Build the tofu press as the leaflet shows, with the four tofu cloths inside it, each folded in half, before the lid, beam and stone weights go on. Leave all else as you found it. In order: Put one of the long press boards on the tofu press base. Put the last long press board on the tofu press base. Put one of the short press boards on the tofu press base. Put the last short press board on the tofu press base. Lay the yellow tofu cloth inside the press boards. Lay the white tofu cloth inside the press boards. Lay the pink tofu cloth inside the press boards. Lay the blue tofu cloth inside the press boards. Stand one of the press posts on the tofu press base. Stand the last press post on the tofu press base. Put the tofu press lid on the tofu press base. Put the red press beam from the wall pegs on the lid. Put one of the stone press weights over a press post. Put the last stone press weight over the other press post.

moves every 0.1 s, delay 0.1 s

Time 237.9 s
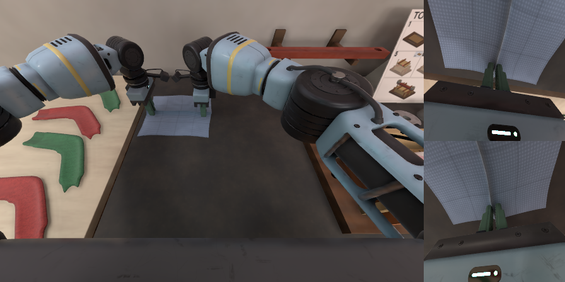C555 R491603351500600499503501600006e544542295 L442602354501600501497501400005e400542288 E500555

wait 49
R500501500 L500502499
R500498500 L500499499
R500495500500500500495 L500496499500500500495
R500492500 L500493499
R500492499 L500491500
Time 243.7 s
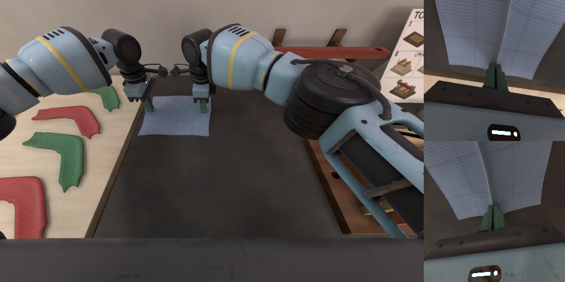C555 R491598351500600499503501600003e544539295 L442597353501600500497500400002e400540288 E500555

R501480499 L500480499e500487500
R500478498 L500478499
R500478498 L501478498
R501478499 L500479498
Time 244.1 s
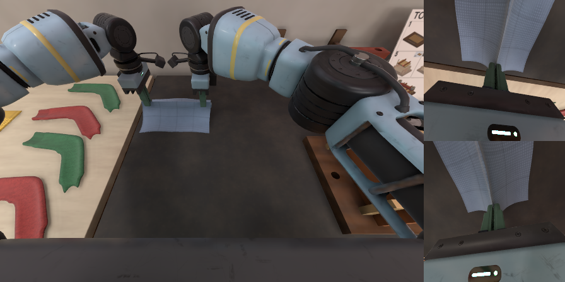C555 R492589350500600499503501600003e545535295 L442589353501600500497501400002e400536288 E500555

R501478499 L500478499
R501479498e501487499 L501479498
R503480496e504484500 L503480496
R504481494e509487500 L504480494
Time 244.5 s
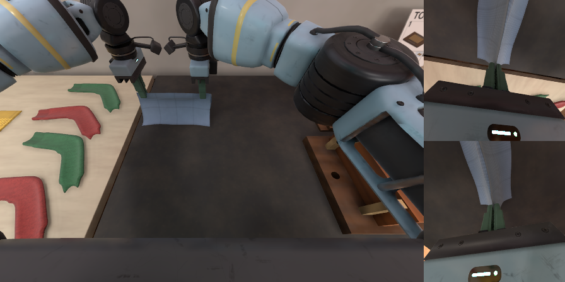C555 R492580350500600499503501600003e546530295 L442579352501600500497500400002e400532287 E500555

R506481492 L505481492
R508481488499499500500 L508481488
R511481484 L511481484499499500500
R514482481 L513482481
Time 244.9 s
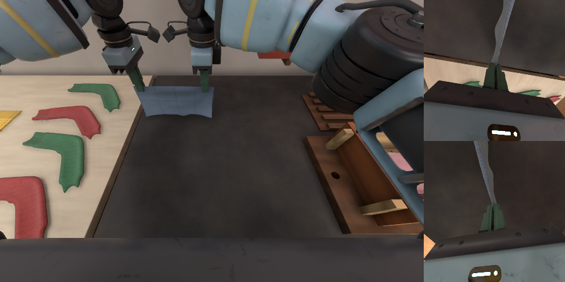C555 R495571346500600499502501600003e552524295 L445571348501600501497501400002e399528286 E500555

R516482480 L515483480
R516483479 L516483479e498489496
R515483479500499500500 L515483479e498488496
R515483479 L515483479500499500500e499490497
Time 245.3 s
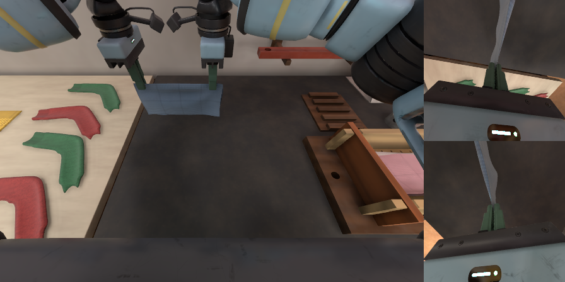C555 R501563337500600499502501600003e564520295 L451563339501600500498500400002e398524285 E500555

R515483479 L515484479e501490498
R515483479e522489494 L515483479
R516483479499499500500e521487493 L515483479
R516483479 L515482479
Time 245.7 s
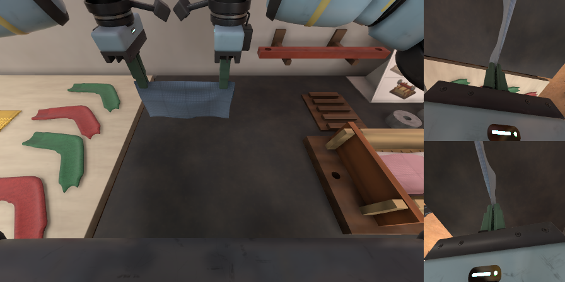C555 R508556328500600499501501600003e575516293 L458556330501600500499500400002e398519284 E500555

R515484479 L516483479
R515482479 L515483479500499500500
R516483479 L515484479
R515483480 L515484480
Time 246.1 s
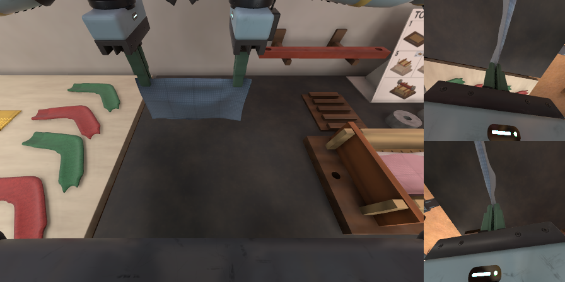C555 R514548319500600499500501600003e583511290 L465548321501600500499500400002e400515284 E500555

R514485482499499500500 L513485481
R510489486 L510488485
R507492490 L507492491
L503497496
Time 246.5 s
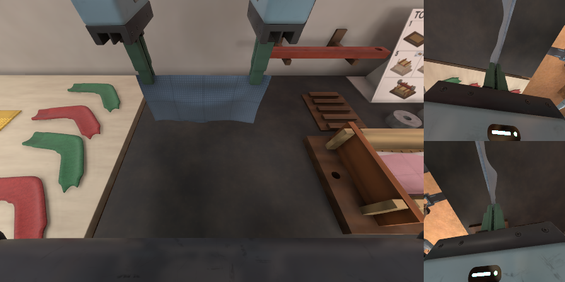C555 R520542311499600498499502600003e590509287 L470541313501600500499500400002e402511284 E500555

R501499499
L500500500
hold
hold
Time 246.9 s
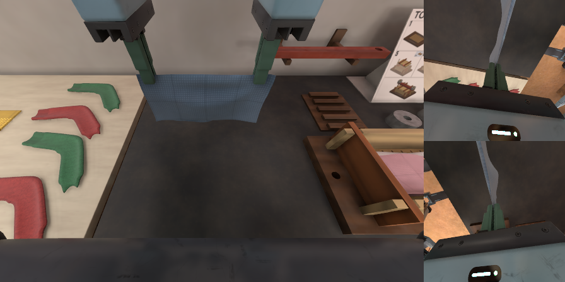C555 R521541310500600498499502600003e591509286 L471541312501600500499500400002e403510284 E500555

hold
hold
hold
hold
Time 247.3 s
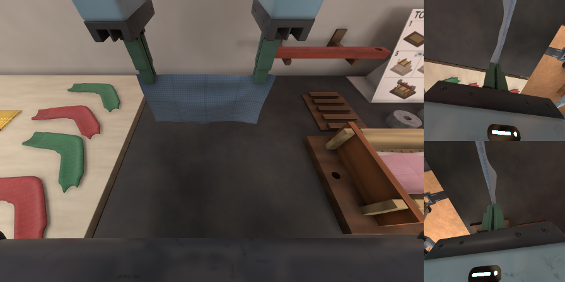C555 R521541310500600498499502600003e591509286 L471541312501600500499500400002e403510284 E500555

hold
hold
hold
hold
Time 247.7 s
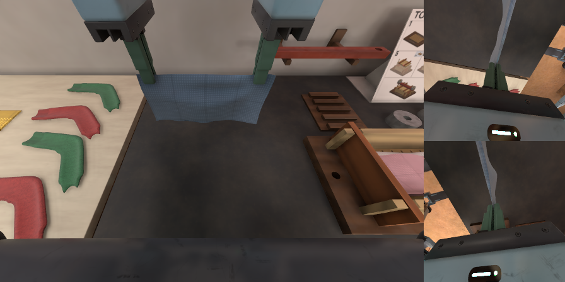C555 R521541310500600498499502600003e591509286 L471541312501600500499500400002e403510284 E500555

hold
hold
B500498500
B499495500
